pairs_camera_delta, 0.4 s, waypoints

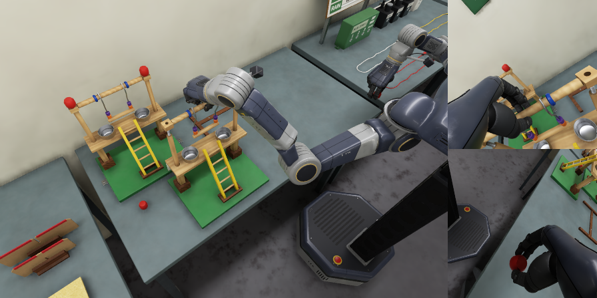R 638 -231 1145, 20 46 87, -78 61 -14, 23, tips 14 26 124, 24 64 125, 7 65 125, -10 43 56, -22 42 51. L -59 -131 805, -11 43 90, 62 74 -27, 11, tips 15 -34 125, 23 -59 126, 6 -60 125, -11 -43 56, -22 -41 51. Base. Camera 951, -1 -59 -81

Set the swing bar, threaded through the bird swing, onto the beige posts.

R: position x=+0 y=+0 z=+0 rotation rx=+0.0 ry=-0.1 rz=+0.0 grip=-15 thumb thumb_x=+1 thumb_y=+12 thumb_z=-3 index index_x=+0 index_y=-6 index_z=-2 middle middle_x=+0 middle_y=-7 middle_z=-3 ring ring_x=+0 ring_y=-1 ring_z=+0 little little_x=+0 little_y=+0 little_z=+0 | L: position x=-1 y=+4 z=+4 rotation rx=+0.0 ry=+0.6 rz=+0.6 grip=-11 thumb thumb_x=+1 thumb_y=-14 thumb_z=-4 index index_x=-1 index_y=+8 index_z=-2 middle middle_x=-1 middle_y=+6 middle_z=-3 ring ring_x=+0 ring_y=+0 ring_z=+0 little little_x=+1 little_y=+1 little_z=+1
